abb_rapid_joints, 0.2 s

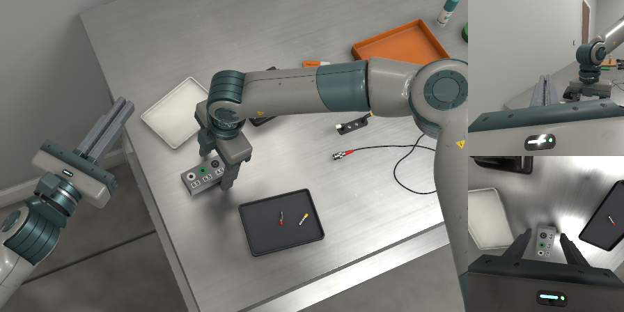R joints 102 16 -117 84 -72 64 -39, 657 -41 874, -2 8 -100, -98 -19 0, 76. L joints 62 52 -66 112 -149 10 -136, 719 107 1094, 66 -75 1, -75 -66 1, 5. Torso joints 668. Camera 193 143 1972, 39 -19 -90, -34 -94 5
T_ROB_R: MoveAbsJ [101.8,15.8,-117.3,84.1,-72.0,63.9,-39.5], vmax, fine, tool0;
T_ROB_R: g_MoveTo 76.0;
T_ROB_L: MoveAbsJ [62.0,52.1,-65.9,112.4,-149.3,9.8,-136.1], vmax, fine, tool0;
T_ROB_L: g_MoveTo 4.7;
Set_torso [667.8];

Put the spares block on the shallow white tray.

T_ROB_R: MoveAbsJ [101.1,15.7,-117.6,84.0,-72.6,63.3,-39.3], vmax, fine, tool0;
T_ROB_L: g_MoveTo 0.0;
